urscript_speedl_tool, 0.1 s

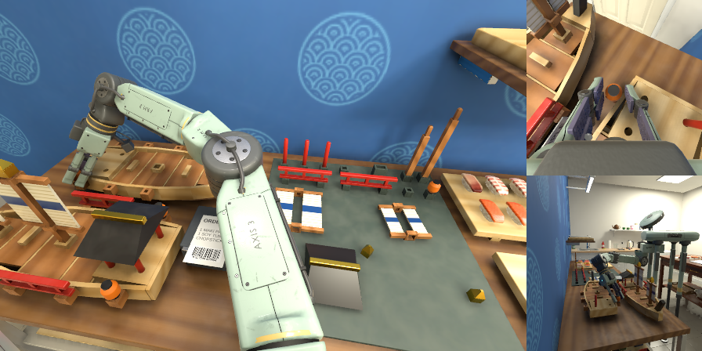R -473 408 491, -60 77 -24, -36 1 93, 36. Base. Head 29 40. Camera 497, 0 65 76, 100 0 0

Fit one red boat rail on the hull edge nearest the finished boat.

speedl(in_tool([-0.003, -0.004, -0.053, 0.00, 0.00, 0.00]), a=5)
rq_move(178)
set_base([0.000, 0.000, 0.00])
set_head([0.00, 0.00])
